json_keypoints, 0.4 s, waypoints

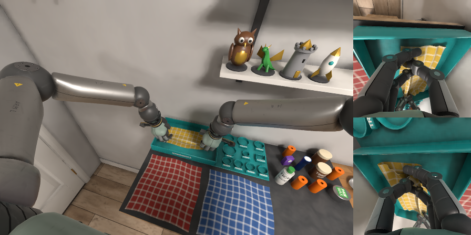R 610 26 36, 29 16 -94, -96 4 -28, 0, tips 0 0 143, 23 -8 143, 0 12 150, -23 -6 143. L 597 232 37, 30 -16 -94, 95 5 30, 0, tips 0 -3 142, 23 8 142, 0 -15 150, -23 8 143. Base. Camera 135 27 650, 69 22 -69, 31 -95 0
{"right": {"points": [575.0, 6.1, 149.5, 619.2, 25.5, 39.2, 600.0, 26.4, 33.5], "thumb": [0.0, -0.1, 142.8], "index": [23.0, -7.7, 142.6], "middle": [0.0, 12.3, 149.9], "ring": [-23.0, -5.8, 142.7]}, "left": {"points": [561.0, 251.6, 150.0, 606.8, 232.6, 40.3, 587.7, 231.5, 34.3], "thumb": [0.0, -2.5, 142.0], "index": [23.0, 8.1, 142.4], "middle": [0.0, -15.5, 150.1], "ring": [-23.0, 7.8, 143.0]}, "base": [0.0, 0.0, 0.000]}

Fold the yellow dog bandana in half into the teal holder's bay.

{"right": {"points": [571.3, 6.4, 148.4, 612.9, 22.8, 36.6, 593.3, 23.5, 31.2], "thumb": [0.0, 10.7, 136.4], "index": [23.0, -8.4, 142.7], "middle": [0.0, -6.2, 142.5], "ring": [-23.0, -5.3, 143.2]}, "left": {"points": [559.3, 248.8, 147.5, 602.0, 233.0, 36.0, 582.7, 232.3, 30.5], "thumb": [0.0, -12.1, 136.6], "index": [23.0, 7.8, 142.5], "middle": [0.0, 4.1, 142.4], "ring": [-23.0, 7.7, 142.4]}, "base": [0.1, 0.2, 0.001]}
